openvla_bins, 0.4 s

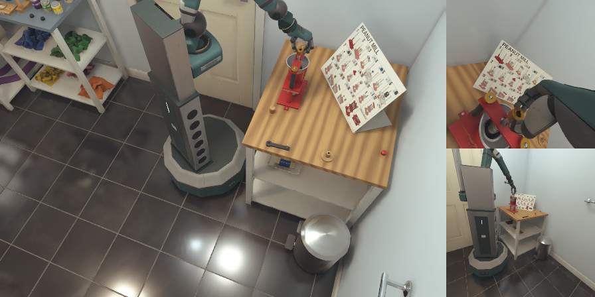R 334 -428 1484, 6 51 86, 99 11 -13, 22, tips 15 28 124, 23 66 125, 7 65 125. Base. Camera 2125, -6 -51 -86

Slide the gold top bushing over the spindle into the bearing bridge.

128 133 136 128 128 128 20 128 128 128 128 128 128 128 128 128 128 128 128
